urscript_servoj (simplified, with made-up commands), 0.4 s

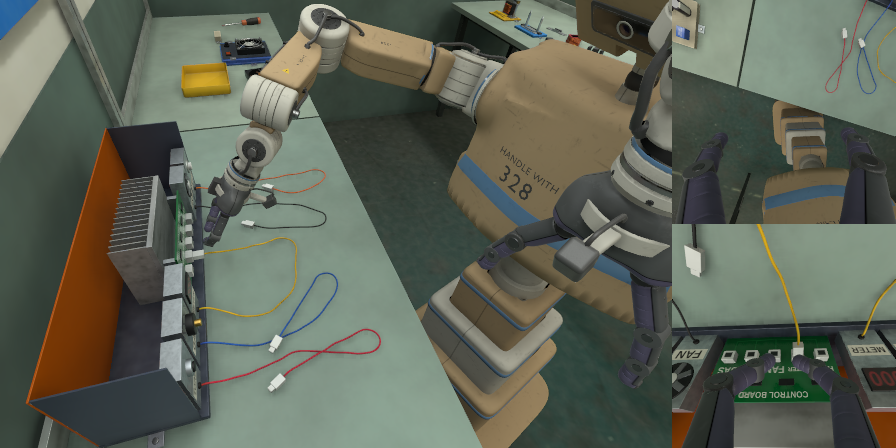R joints 112 40 -118 85 -63 -14 68, 571 -401 98, 49 -21 -85, 42 91 2, 19, tips 0 -18 145, 0 17 146. L joints 157 -9 -140 69 -70 79 -120, 390 125 353, 0 0 -100, 0 -100 0, 126, tips 0 75 146, 0 -74 147. Torso joints 425. Base. Camera 672 146 646, -43 -55 -71, -81 59 4
right: servoj([1.9492, 0.6996, -2.0589, 1.4783, -1.1025, -0.2419, 1.1933])
right: rq_move(217)
right: set_thumb([0.000, -0.018, 0.145])
right: set_index([0.000, 0.017, 0.146])
left: servoj([2.7455, -0.1506, -2.4379, 1.2012, -1.2274, 1.3860, -2.0931])
left: rq_move(0)
left: set_thumb([0.000, 0.075, 0.146])
left: set_index([0.000, -0.074, 0.147])
set_torso([0.425])
set_base([0.000, 0.000, 0.0000])

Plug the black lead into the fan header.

right: servoj([2.0273, 0.7669, -2.1141, 1.7933, -1.3405, -0.3224, 1.7151])
right: rq_move(204)
right: set_thumb([0.000, -0.021, 0.146])
right: set_index([0.000, 0.020, 0.147])
left: servoj([2.7482, -0.1557, -2.4480, 1.1956, -1.2229, 1.3953, -2.0964])
set_torso([0.424])
set_base([0.000, 0.000, -0.0001])
